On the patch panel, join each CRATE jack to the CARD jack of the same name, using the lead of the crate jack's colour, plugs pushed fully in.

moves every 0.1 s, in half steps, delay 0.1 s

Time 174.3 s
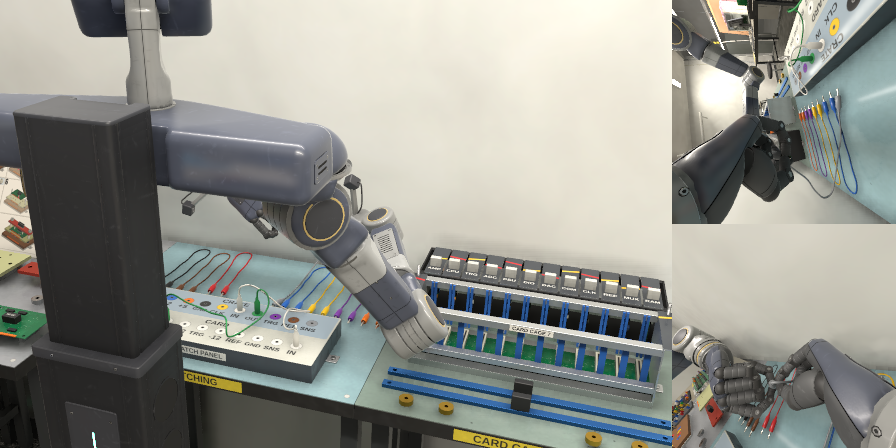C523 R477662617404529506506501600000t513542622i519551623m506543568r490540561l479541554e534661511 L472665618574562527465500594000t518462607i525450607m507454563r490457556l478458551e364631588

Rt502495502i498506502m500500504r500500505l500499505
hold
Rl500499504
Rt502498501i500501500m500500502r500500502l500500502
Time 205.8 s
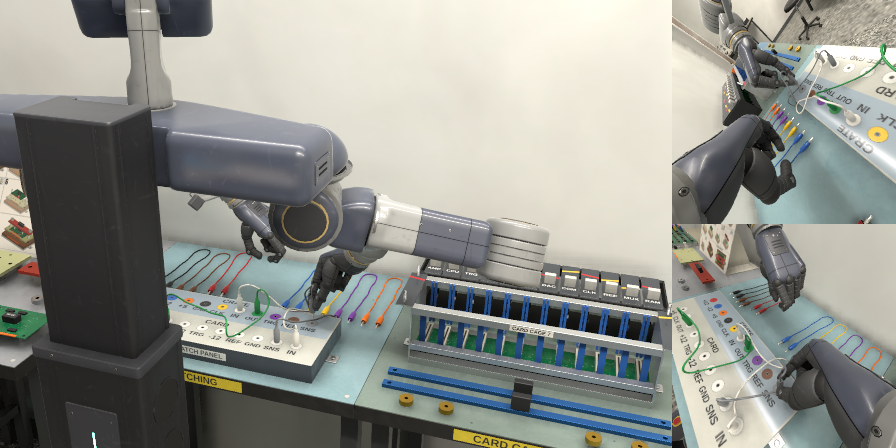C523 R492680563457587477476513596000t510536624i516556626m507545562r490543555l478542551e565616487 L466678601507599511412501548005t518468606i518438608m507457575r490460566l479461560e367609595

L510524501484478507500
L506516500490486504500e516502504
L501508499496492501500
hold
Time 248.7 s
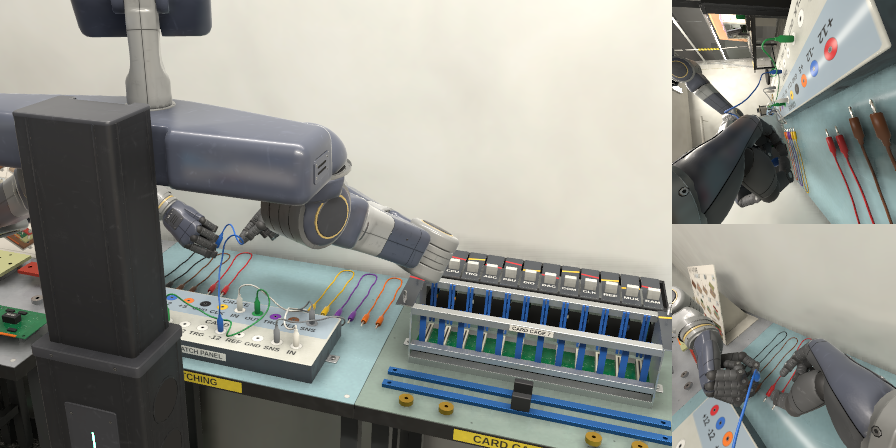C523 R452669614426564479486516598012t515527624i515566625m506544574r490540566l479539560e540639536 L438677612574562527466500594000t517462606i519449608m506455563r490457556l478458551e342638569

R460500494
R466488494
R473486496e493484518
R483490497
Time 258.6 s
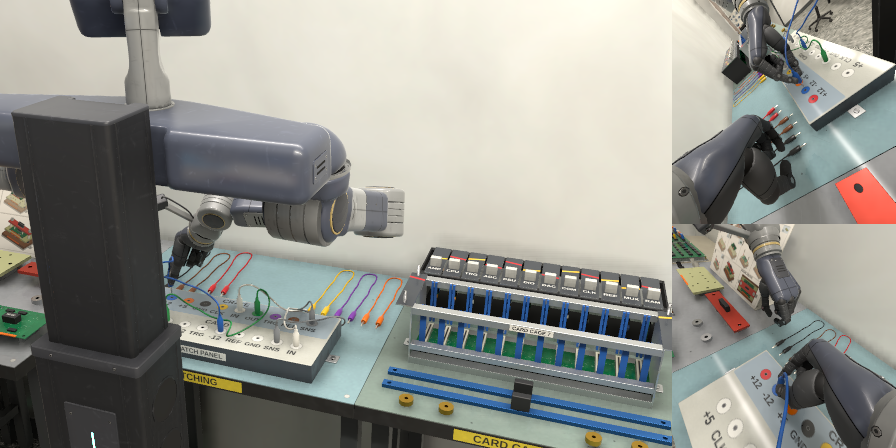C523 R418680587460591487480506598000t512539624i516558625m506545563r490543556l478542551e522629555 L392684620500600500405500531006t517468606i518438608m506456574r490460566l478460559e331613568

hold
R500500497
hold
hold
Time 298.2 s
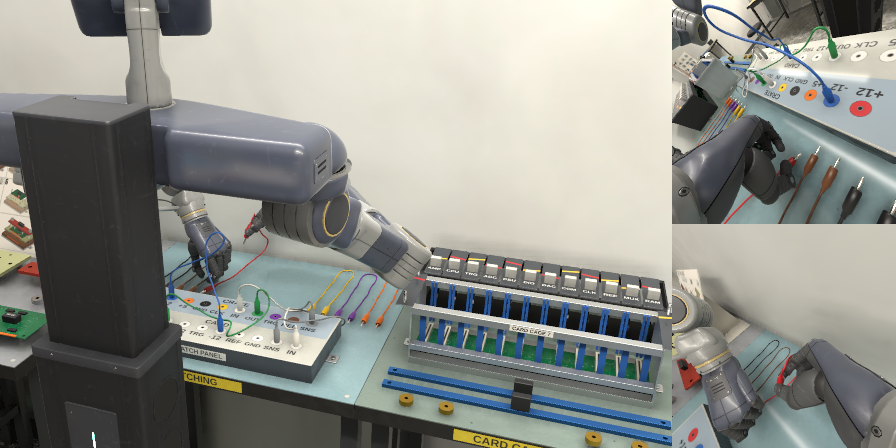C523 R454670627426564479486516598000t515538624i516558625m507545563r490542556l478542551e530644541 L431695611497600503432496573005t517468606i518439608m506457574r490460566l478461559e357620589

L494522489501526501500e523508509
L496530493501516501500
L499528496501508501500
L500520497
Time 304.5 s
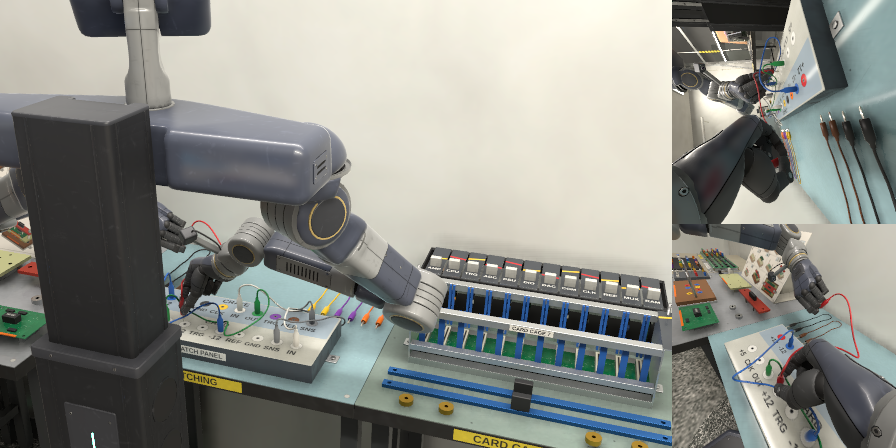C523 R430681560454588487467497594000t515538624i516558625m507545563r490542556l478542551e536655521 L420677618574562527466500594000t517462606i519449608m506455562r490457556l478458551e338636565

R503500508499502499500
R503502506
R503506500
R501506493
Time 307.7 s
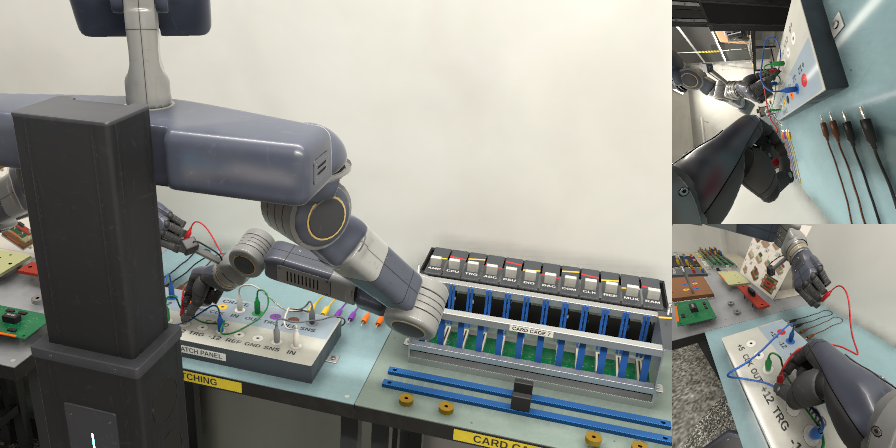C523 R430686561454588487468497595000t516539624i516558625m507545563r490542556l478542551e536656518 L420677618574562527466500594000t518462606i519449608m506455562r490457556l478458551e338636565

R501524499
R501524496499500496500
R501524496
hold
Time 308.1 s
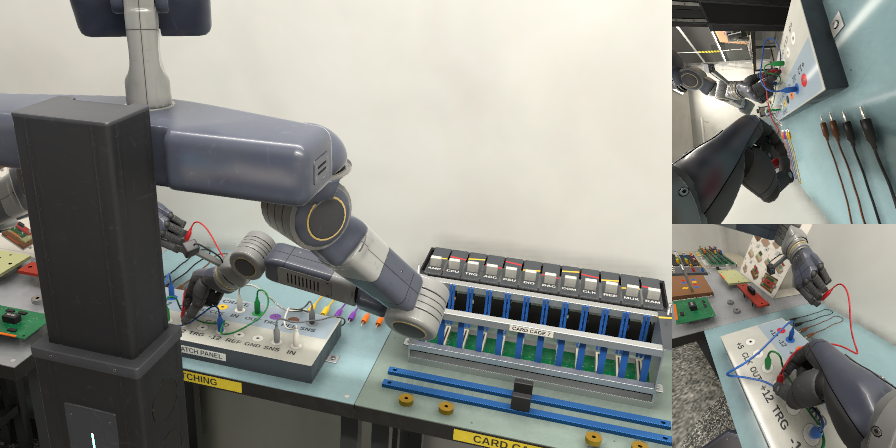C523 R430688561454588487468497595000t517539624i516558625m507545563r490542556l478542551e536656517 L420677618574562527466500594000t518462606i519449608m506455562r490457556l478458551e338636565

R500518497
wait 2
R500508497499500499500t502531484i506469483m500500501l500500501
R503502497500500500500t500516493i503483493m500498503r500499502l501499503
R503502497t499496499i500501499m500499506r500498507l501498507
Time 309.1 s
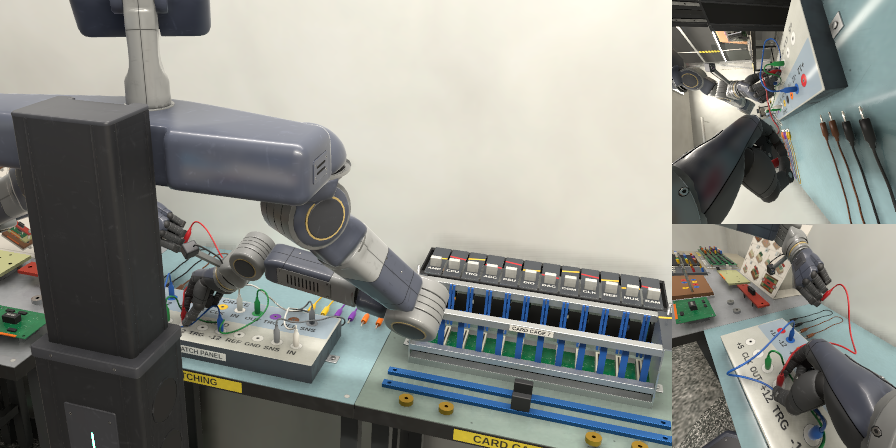C523 R430688561454588488467496594008t516531624i515564625m506544569r490540562l478539557e536657517 L420677618574562527466500594000t518462606i519449608m506455562r490457556l478458551e338636565

Ri499503500m500500502r500500502
Rm500500502r500500502l501500502
R503496497t500501500m500500502r500500502
R506482497i500500499m500500502r500500502e508488511
R511466500i500499500
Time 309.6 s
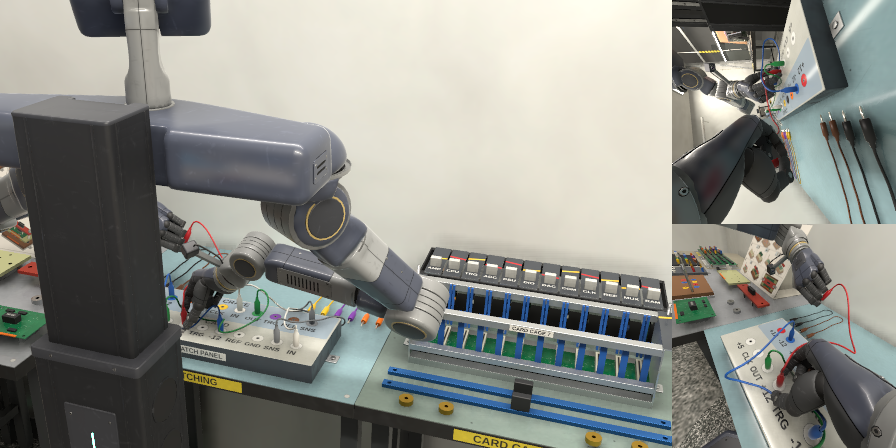C523 R430687561454588488467496594014t515527625i514569626m506544572r490540565l479539559e537656517 L420677618574562527466500594000t518462606i519449608m506455562r490457556l478458551e338636565

R523444503i500498500
R535428507i500498500
R544422521497500503500
R542428540496502507500e535448519
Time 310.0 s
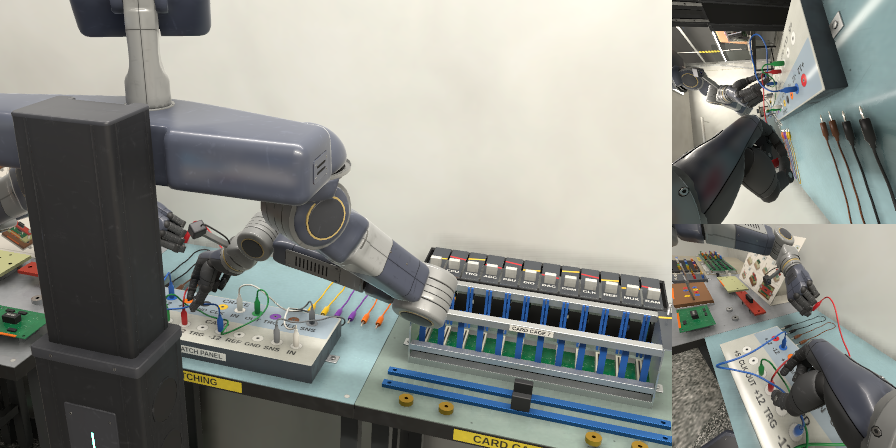C523 R435676562454588488468496595013t515527624i515567626m506544574r490540566l479539560e541651520 L420677618574562527466500594000t518462606i519449608m506455562r490457556l478458551e338636565

R525452568491506511500e518460527
R508478591489510514500i500499500e497476534
R498494603486512517500e484488538
R497500605486512517500e477492540
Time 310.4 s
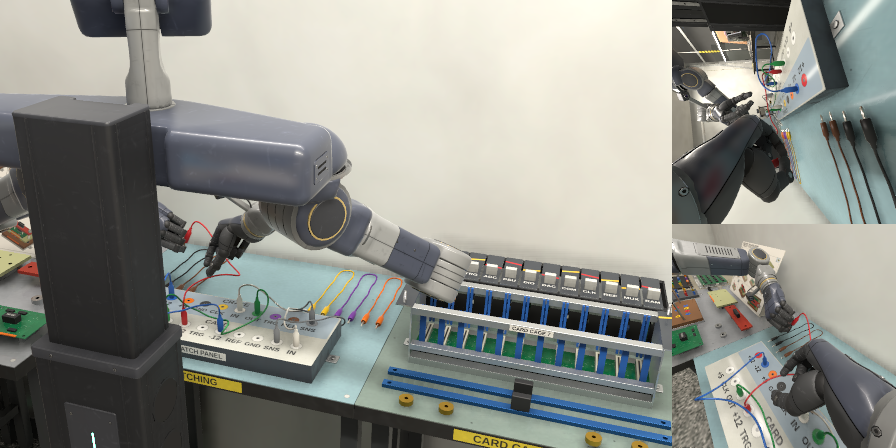C523 R440665576447583485472500596013t515527624i515567625m506544574r490540566l479539560e545642526 L420677618574562527466500594000t518462606i519449608m506455562r490457556l478458551e338636565

R495500603486512517500e473494541
R497502602487512516500e469494542
R495502600489512517500e464494544
R494504599489510517500
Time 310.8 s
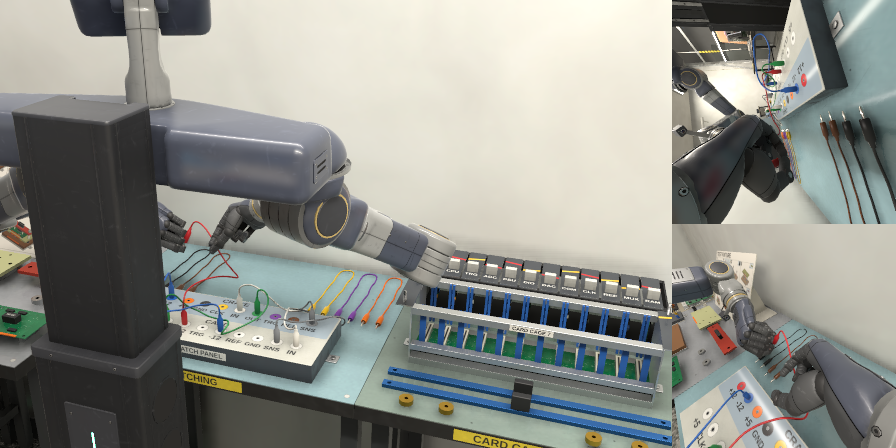C523 R439665599436574481480508598012t515527624i515566625m506544574r490540566l479539560e539640536 L420677618574562527466500594000t518462606i519449608m506455562r490457556l478458551e338636565

R487512586489510514500
R477522568491510511500
R466534537496506507500
R459538513
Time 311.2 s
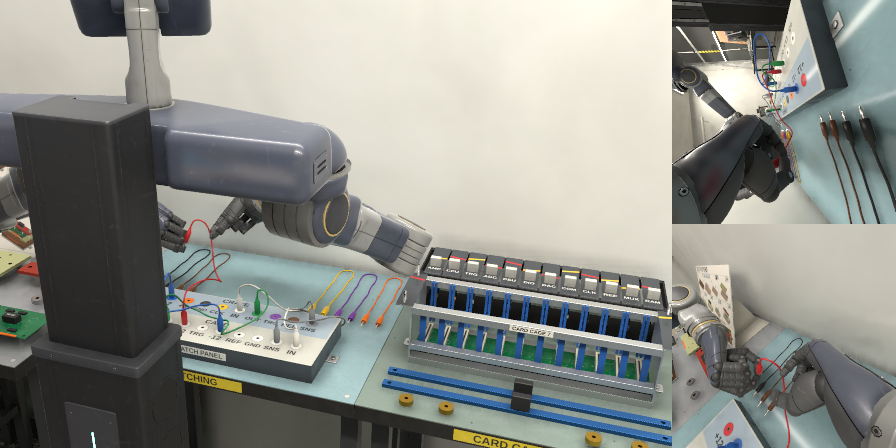C523 R435667618427565479485514598012t515527624i515566625m506544574r490540566l479539560e529640544 L420677618574562527466500594000t518462606i519449608m506455562r490457556l478458551e338636565

R458524497e473502515
R460502494
R467488496
R473486496
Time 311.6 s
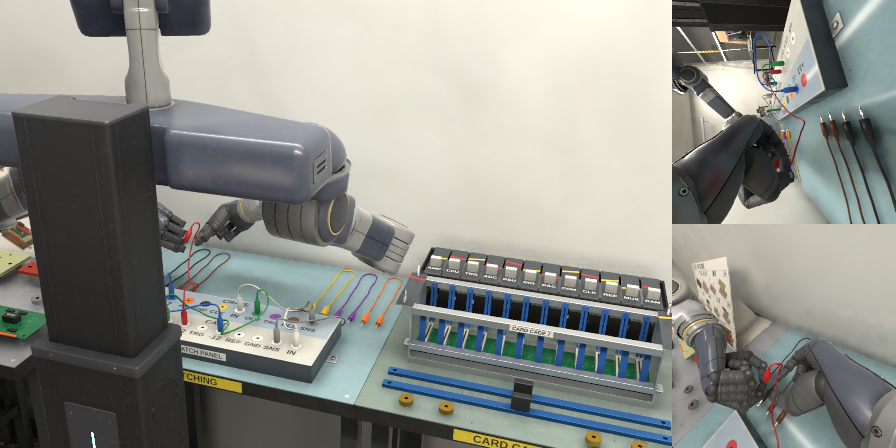C523 R426672620426564480486515598012t515528624i515566625m506544574r490540566l479539560e523641548 L420677618574562527466500594000t518463606i519449608m506455562r490457556l478458551e338636565

R484490496
Lt500494497
hold
hold
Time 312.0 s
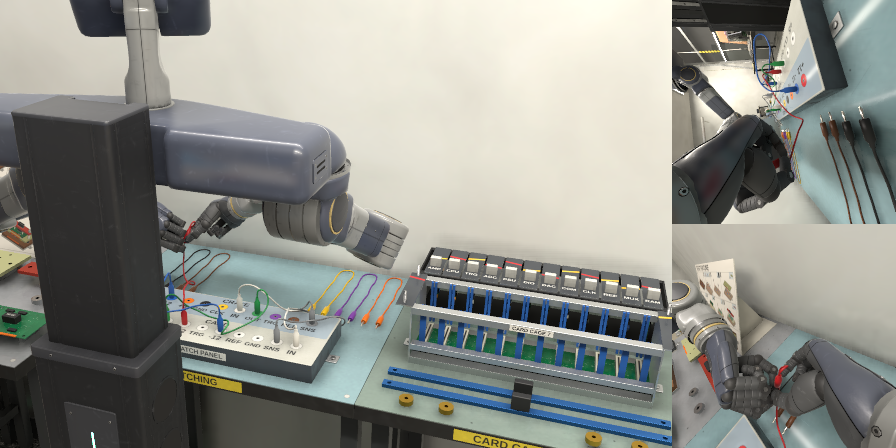C523 R422670620426564480486515598012t515528624i515566625m506544574r490540566l479539560e521640550 L420677618574562527466500594000t518463607i519449608m506455562r490457556l478458551e338636565

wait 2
R499496499
R496496499
R497496497
hold
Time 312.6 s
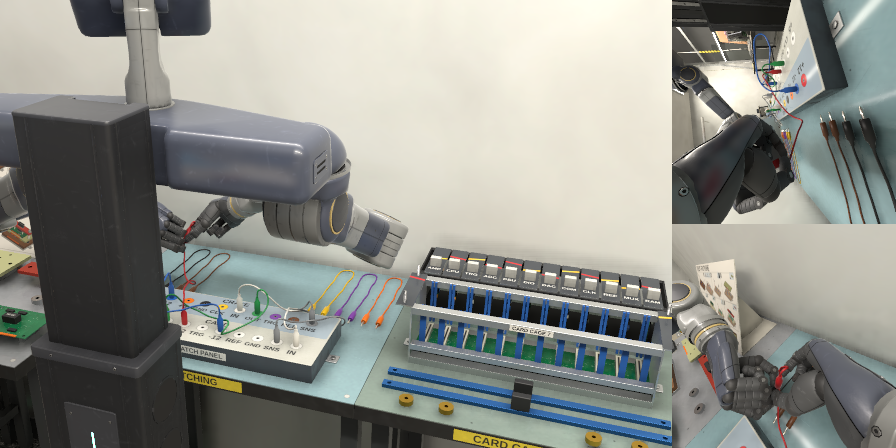C523 R422670620426564480486515598012t515528624i515566625m506544574r490540566l479539560e521640550 L420677618574562527466500594000t518463606i519449608m506455562r490457556l478458551e338636565

hold
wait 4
R501498499t500505500i500495500
hold
Rt500505500
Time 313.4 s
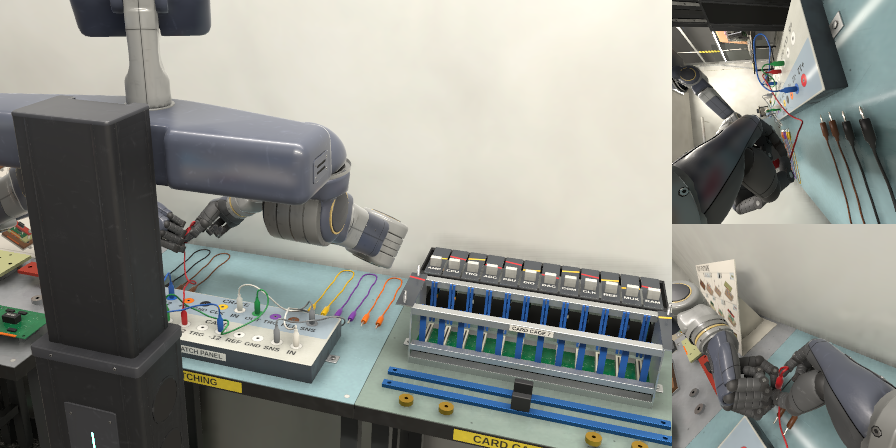C523 R422670620426564480486515598009t515530625i515564625m506544574r490540566l479539560e521640550 L420677618574562527466500594000t518463606i519449608m506455562r490457556l478458551e338636565

R500498497t500505500i501495500
Rt500503499i500496499
Rt501511497i502489497m500500498r500500498l500500498
Rt500504499i500496499m500500501r500499500l500499500
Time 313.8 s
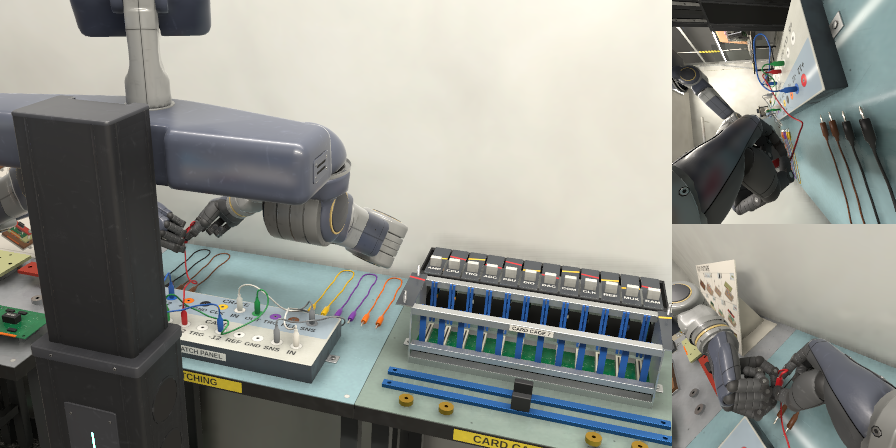C523 R422670620426564480486515598002t515534624i516559625m506544574r490540566l479539560e521640550 L420677618574562527466500594000t518463606i519449608m506455562r490457556l478458551e338636565

Rt501512496i502488496m500500498r500500498l500500498
Rt502521492i503480492m500500497r500500497l501500497
Rt503524490i505477489
Rm500500497r500500497
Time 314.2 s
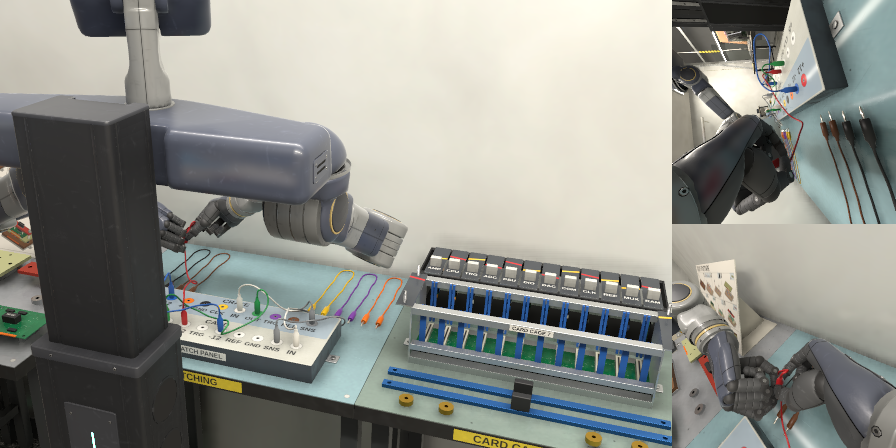C523 R422670620426564480486515598000t515536624i516557625m506544571r490540563l479539557e521640550 L420677618574562527466500594000t518462606i519449608m506455562r490457556l478458551e338636565

Ri504478490m500500497r500500497l501501498
Rm500500497l500500498
Rt503522491i504479491m500500497r500501497l500500498
Rt503521492i502480491m500500497r500501497l500500498
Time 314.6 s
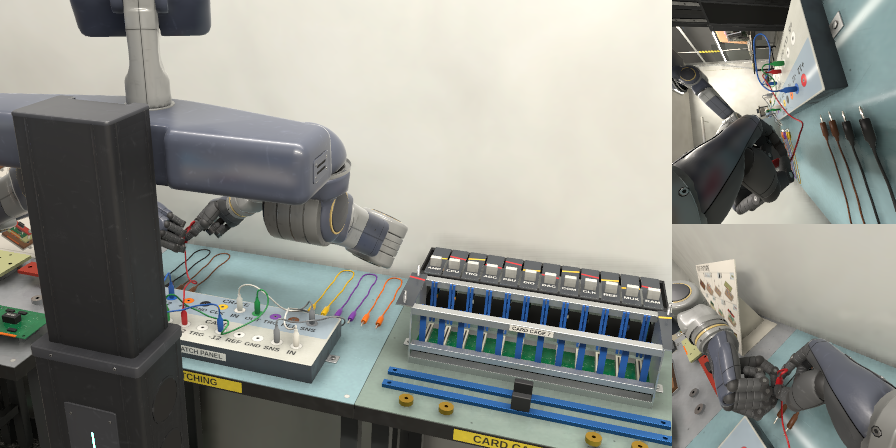C523 R422670620426564480486515598000t514537623i518557625m506544568r490540560l479540554e521640550 L420677618574562527466500594000t518462606i519449608m506455562r490457556l478458551e338636565

Rt503519493i502481492m500500497l500501498
Rt503518494i501482493m500500497r500501498
Rt503516494i497484493l500501499
Rt503514496i498485494m500501498r500501499l500501499
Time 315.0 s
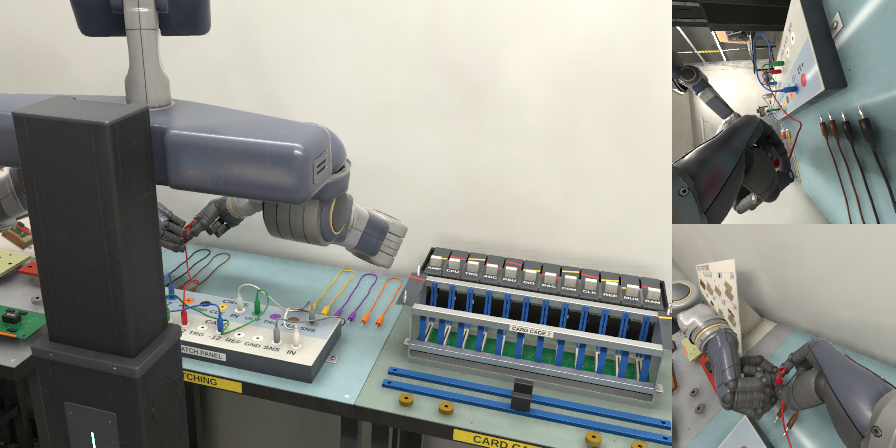C523 R422670620426564480486515598000t513538623i518557626m506544564r490541557l478540552e521640550 L420677618574562527466500594000t518462606i519449608m506455562r490457556l478458551e338636565

Rt504512496i502487495r500501499
Rt504509497i502489496l500501499
Rt503508498i501491497r499501499
Rt504515495i503485494m500500501r499501500l501500500
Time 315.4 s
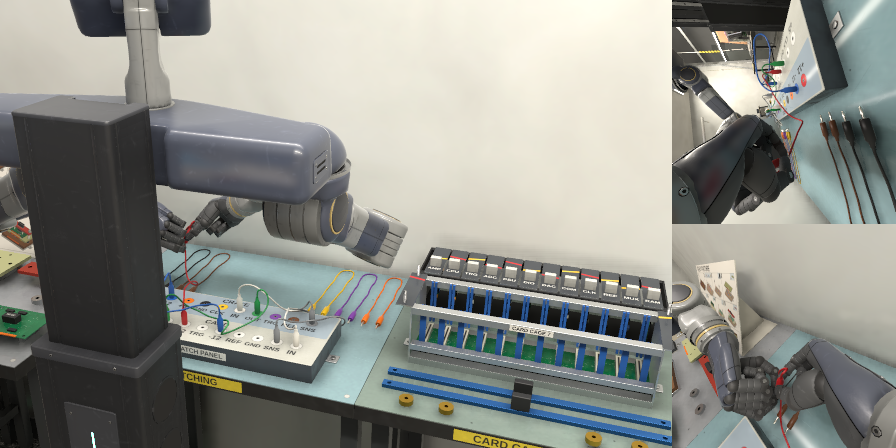C523 R422670620426564480486515598000t513537624i516557625m506545563r490542556l478542551e521640550 L420677618574562527466500594000t518462606i519449608m506455562r490457556l478458551e338636565

Rt504524491i504477490
Rt505525490i505476489
hold
Ri504475489m500500499
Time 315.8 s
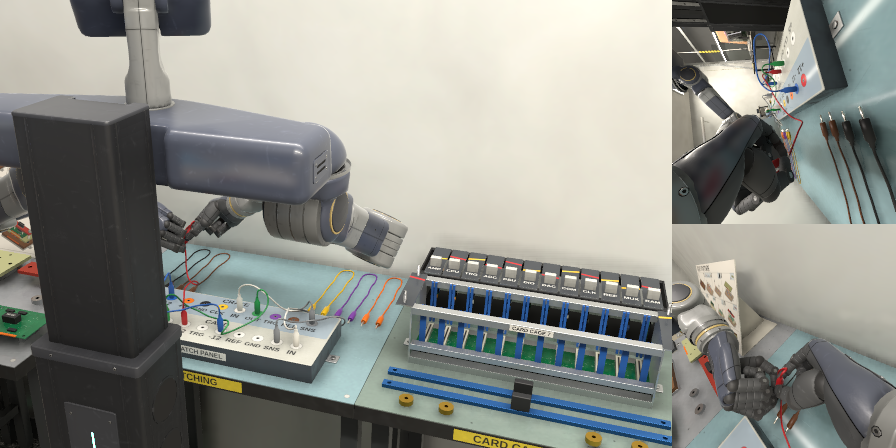C523 R422670620426564480486515598000t513537624i516557625m506545563r490543556l479542551e521640550 L420677618574562527466500594000t518463606i519449608m506455562r490457556l478458551e338636565

hold
Li501506496
Rt505528487i505472486 Lt500495497i501504497m500500501r500500501l500500501
Rt505529487i506472486 Lt500499499i500498499m500501505r500503503l500500503
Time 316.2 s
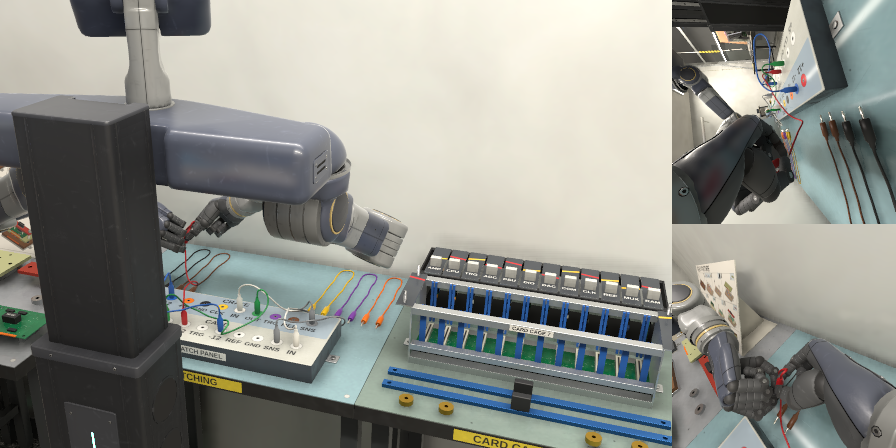C523 R422670620426564480486515598000t513537624i516557625m506545562r490543556l479542551e521640550 L420677618574562527466500594000t518462606i519449608m506455562r490457556l478458551e338636565

Lt499504500i499491499m500501510r500504506l501502506
Ri505471485 Lt499506501i499490500m500501507r500502509l501502507
Lt499506501
Lt500503500m500500502l500501503
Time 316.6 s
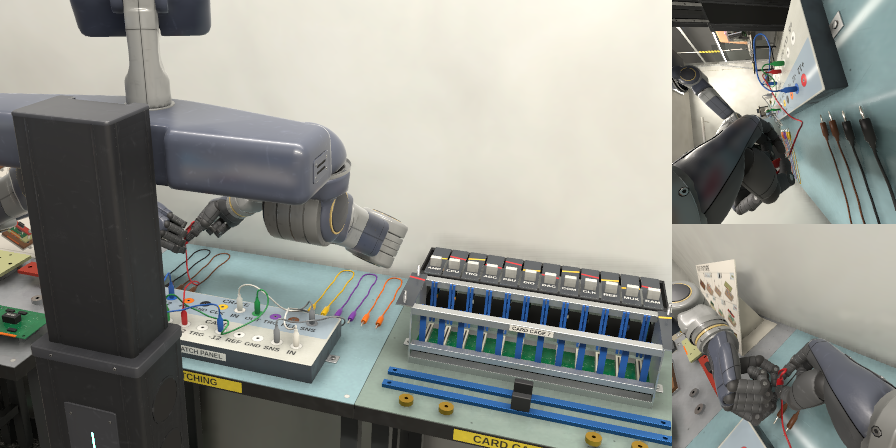C523 R422670620426564480486515598000t512537624i516557625m506545562r490543556l479542551e521640550 L420677618574561527466500594003t517466607i518440607m506457571r490460563l479460558e338636565

Lm500500502
Lm500500502
Lm500500502
hold
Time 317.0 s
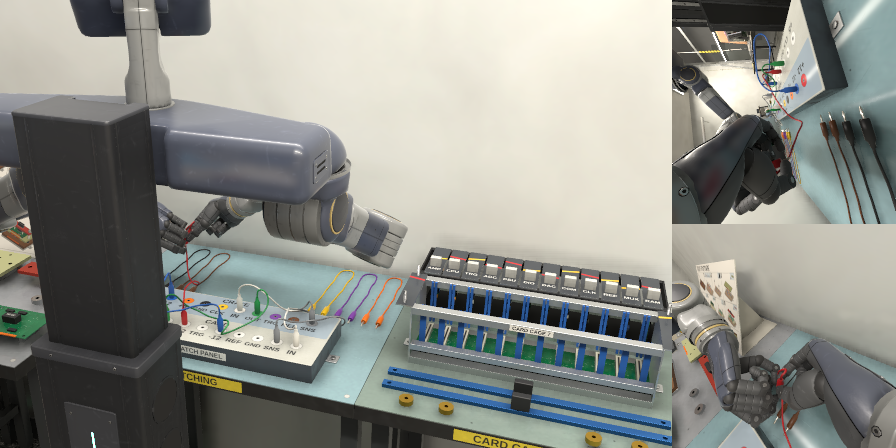C523 R422670620426564480486515598000t511538624i517556625m506545562r490543556l479542551e521640550 L420677618574562527466500594005t518468606i518438608m506457573r490460566l478461559e338636565

L494492494
L482484490
L470468487
L462454484e476476484
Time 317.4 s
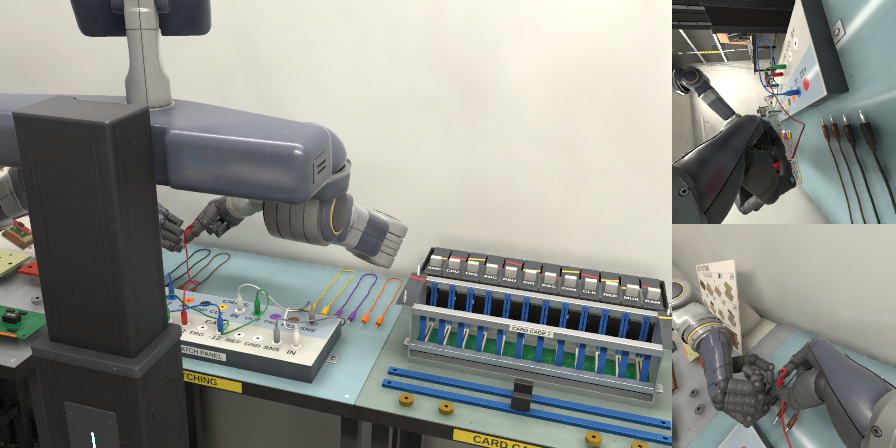C523 R422670620426564480486515598000t510538624i517556625m506545562r490543556l479542551e521640550 L417675617574562527466500594005t518468606i518438608m506457574r490460566l478461559e337635564

L465454484e476472487
L473464487
L486476491
R501498499 L496490496
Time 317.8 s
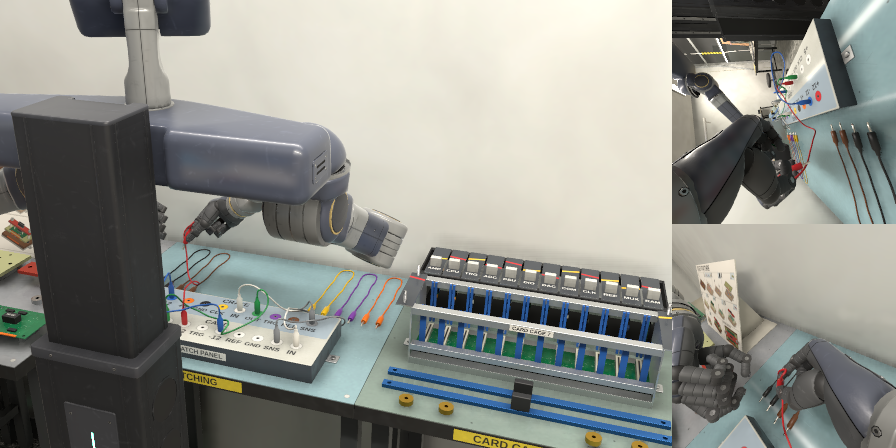C523 R422670620426564480486515598000t510538624i517556625m506545562r490543556l479542551e521640550 L410666615574562527466500594005t518468606i518438608m506457574r490460566l478461559e332631560

L500498497
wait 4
L503498497
hold
hold
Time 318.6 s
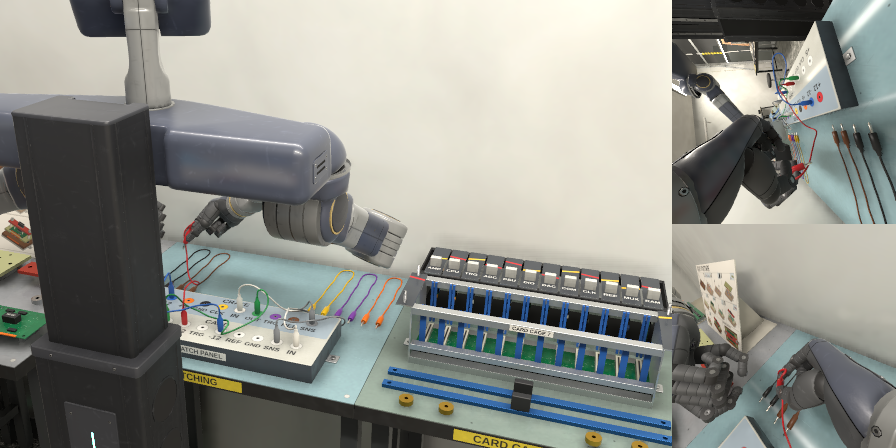C523 R422670620426564480486515598000t510538624i517556625m506545562r490543556l479542551e521640550 L410666615574562527466500594005t518468606i518438608m506457574r490460566l478461559e332630559

L500498497499500501500
L497498497496496504500
L493500499493490510500
L487500501491484517500
L482500504489480523500
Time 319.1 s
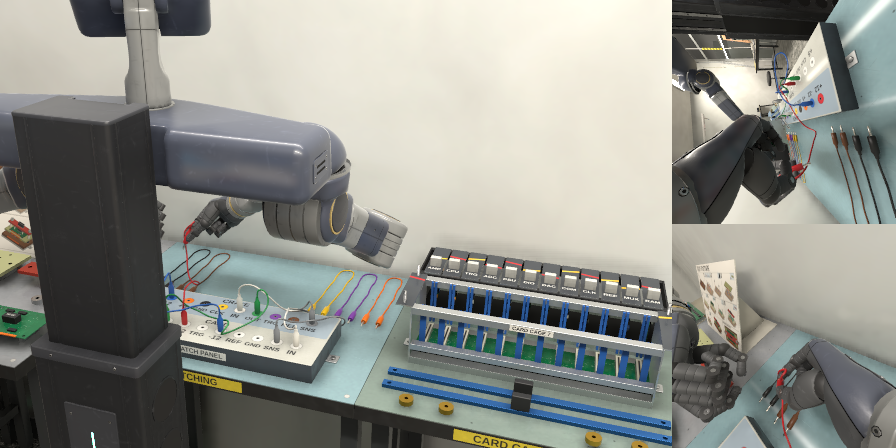C523 R422670620426564480486515598000t510538624i517556625m506545562r490543556l479542551e521640550 L409666615571565528462501593005t518468606i518438608m506457574r490460566l478461559e331629559

L479502504486478525500
L479502504486476525500e489464503
L477504503484476527500e490462504
R501496496 L477506503483476525500e494468508
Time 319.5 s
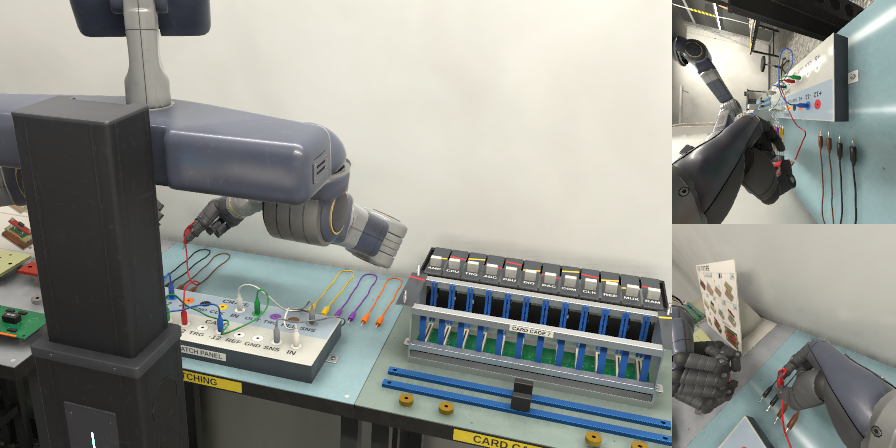C523 R422670620426564480486515598000t510538624i517556625m506545562r490543556l479542551e521640550 L403667616553579531447502585005t518468606i518438608m506457574r490460566l478461559e328623559

R496482487500498497500 L479508504483474523500e496472507
R489464475500496492500 L477510506482474521500
R479448453503494483500 L476512504482474521500
R471444433506490477500e503444528 L476516504480474520500
